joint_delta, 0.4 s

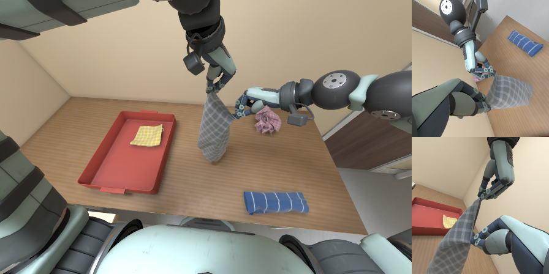R joints 145 57 61 126 28 -19 -38, 410 -67 348, -6 43 -90, 68 68 28, 0, tips 11 41 103, 19 38 104, 6 46 106, -8 37 47. L joints 159 13 63 93 53 -48 -68, 423 18 422, 13 34 -93, -40 88 26, 0, tips 13 -35 106, 20 -47 107, 6 -39 106, -8 -36 47. Torso joints 715. Base. Head 5 55. Camera 125 5 638, 57 5 -82, 9 -100 0

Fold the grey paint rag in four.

R499501497502504500498500t504515493i498491496m498489494r500500500 L501501499497501499498501t502476490i496518492m497511493r500500500 B500500500
